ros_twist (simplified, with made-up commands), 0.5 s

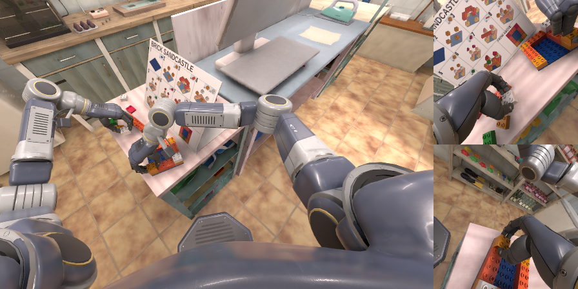R 357 188 895, -1 1 -100, -28 96 1, 25, tips 16 27 124, 24 67 125, 7 67 125, -10 42 56, -22 42 51. L 548 310 906, 0 -1 -100, -31 95 -1, 25, tips 15 -28 124, 24 -68 125, 6 -68 125, -10 -43 56, -22 -42 51. Base. Camera 100 -12 1389, 53 -9 -84, -17 -99 0

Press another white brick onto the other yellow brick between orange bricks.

right_twist: {linear: {x: -0.002, y: 0.004, z: 0.027}, angular: {x: 0.02, y: 0.00, z: 0.00}}
right_gripper: {position: 0.026}
right_thumb: {thumb_x: -0.008, thumb_y: -0.081, thumb_z: 0.035}
right_index: {index_x: 0.005, index_y: 0.043, index_z: 0.014}
right_middle: {middle_x: 0.002, middle_y: 0.043, middle_z: 0.017}
right_ring: {ring_x: 0.000, ring_y: 0.000, ring_z: 0.000}
right_little: {little_x: 0.000, little_y: 0.000, little_z: 0.000}
left_twist: {linear: {x: -0.023, y: -0.059, z: 0.007}, angular: {x: 0.00, y: 0.00, z: -0.02}}
left_gripper: {position: 0.011}
left_thumb: {thumb_x: 0.000, thumb_y: 0.000, thumb_z: 0.000}
left_index: {index_x: 0.000, index_y: 0.000, index_z: 0.000}
left_middle: {middle_x: 0.000, middle_y: 0.000, middle_z: 0.000}
left_ring: {ring_x: 0.000, ring_y: 0.000, ring_z: 0.000}
left_little: {little_x: 0.000, little_y: 0.000, little_z: 0.000}
cmd_vel: {linear: {x: 0.000, y: 0.000}, angular: {z: 0.000}}
